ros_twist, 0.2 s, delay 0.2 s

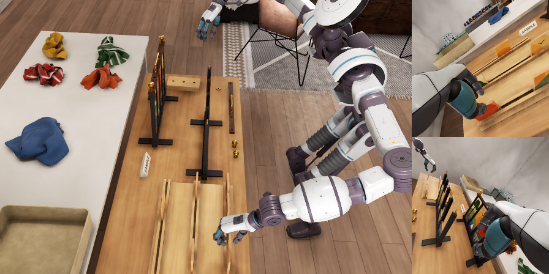R 619 -381 436, 12 11 -99, 73 67 17, 41, tips 21 27 153, 30 88 155, 6 88 154. L 644 660 148, 4 -1 -100, -99 15 -4, 24, tips 21 -36 153, 30 -80 155, 6 -80 155. Base. Camera 884 1495 1453, -11 -73 -67, -99 11 4

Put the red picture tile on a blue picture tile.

right_twist: {linear: {x: 0.000, y: 0.000, z: 0.000}, angular: {x: 0.00, y: 0.00, z: 0.00}}
right_gripper: {position: 0.041}
right_thumb: {thumb_x: 0.000, thumb_y: 0.000, thumb_z: 0.000}
right_index: {index_x: 0.000, index_y: 0.000, index_z: 0.000}
right_middle: {middle_x: 0.000, middle_y: 0.000, middle_z: 0.000}
left_twist: {linear: {x: 0.002, y: 0.004, z: -0.003}, angular: {x: 0.00, y: 0.00, z: 0.00}}
left_gripper: {position: 0.024}
left_thumb: {thumb_x: 0.000, thumb_y: 0.000, thumb_z: 0.000}
left_index: {index_x: 0.000, index_y: 0.000, index_z: 0.000}
left_middle: {middle_x: 0.000, middle_y: 0.000, middle_z: 0.000}
cmd_vel: {linear: {x: 0.000, y: 0.000}, angular: {z: 0.00}}
